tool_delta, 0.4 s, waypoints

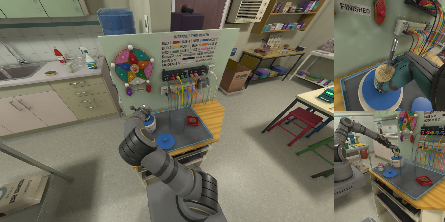R -160 600 589, -39 85 35, 67 0 75, 36, tips 13 6 104, 13 72 105, 6 38 53. Base. Head -18 44. Camera 766, 0 69 72, 100 0 0

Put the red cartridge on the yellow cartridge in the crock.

R501500494500500500508t500494500i500506500m500499508 B500500500 E501500
